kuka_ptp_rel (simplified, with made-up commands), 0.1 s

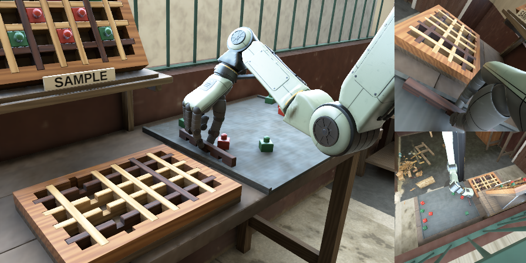R joints -22 19 96 40 -111 -76, 471 286 41, 0 0 -100, -41 91 0, 1, tips 20 41 149, 21 70 150, 8 52 86, -14 48 76. Torso joints 578. Base. Camera -332 433 393, 92 -14 -37, -15 -99 3

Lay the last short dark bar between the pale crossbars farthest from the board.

PTP_REL {A1 0.17, A2 -0.29, A3 2.42, A4 1.07, A5 -0.63, A6 1.50}
GRIP(0.6)
SET_middle({middle_x 0.0, middle_y 0.2, middle_z -3.0})
